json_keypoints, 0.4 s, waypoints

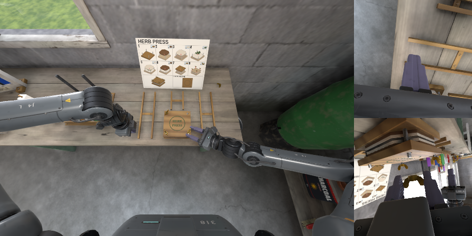R 378 -72 114, 45 78 -43, -87 50 0, 37. L 380 229 132, 0 0 -100, 100 0 0, 0. Base. Head 0 69. Camera 216 0 731, 37 0 -93, 0 -100 0
{"right": {"points": [324.4, -165.7, 165.0, 403.3, -86.0, 113.6, 353.6, -57.4, 113.6]}, "left": {"points": [380.8, 229.5, 251.9, 390.4, 229.4, 131.9, 370.4, 229.5, 131.9]}, "base": [0.0, 0.0, 0.000], "head": [0.000, 1.197]}

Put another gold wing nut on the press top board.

{"right": {"points": [324.9, -164.2, 136.3, 387.7, -75.3, 84.9, 370.2, -65.2, 84.9]}, "left": {"points": [380.6, 229.7, 251.9, 390.2, 229.6, 131.9, 370.2, 229.6, 131.9]}, "base": [0.0, -0.1, 0.000], "head": [-0.003, 1.196]}
